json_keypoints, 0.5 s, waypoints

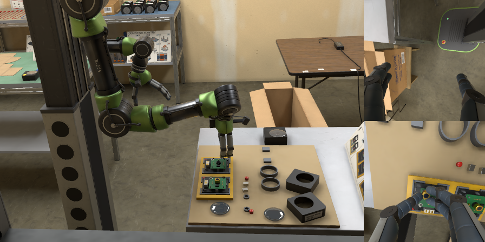R 444 -130 999, 1 0 -100, 24 -97 0, 5, tips 0 -11 145, 12 12 147, -12 10 146. L 137 220 1031, 34 0 -94, -94 0 -34, 126, tips 0 75 145, 12 -74 147, -12 -74 147. Base. Camera 489 -1396 1762, -13 88 -45, 99 11 -6
{"right": {"points": [442.2, -130.1, 1119.0, 440.6, -117.5, 999.0, 446.7, -141.7, 999.0], "thumb": [0.0, -11.2, 145.0], "index": [11.5, 12.0, 146.8], "middle": [-11.5, 9.7, 146.5]}, "left": {"points": [96.2, 220.5, 1143.5, 67.8, 220.2, 1005.9, 205.4, 220.0, 1055.1], "thumb": [0.0, 75.2, 145.4], "index": [11.5, -74.1, 146.5], "middle": [-11.5, -74.1, 146.5]}, "base": [0.0, 0.0, 0.000]}

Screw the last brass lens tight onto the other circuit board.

{"right": {"points": [420.4, -149.8, 1117.3, 416.9, -140.1, 997.4, 423.7, -158.9, 997.3], "thumb": [0.0, -4.5, 142.5], "index": [11.5, 4.7, 144.1], "middle": [-11.5, 4.8, 144.3]}, "left": {"points": [96.0, 220.6, 1143.5, 67.9, 220.3, 1005.8, 205.3, 220.1, 1055.3]}, "base": [0.1, 0.1, 0.000]}
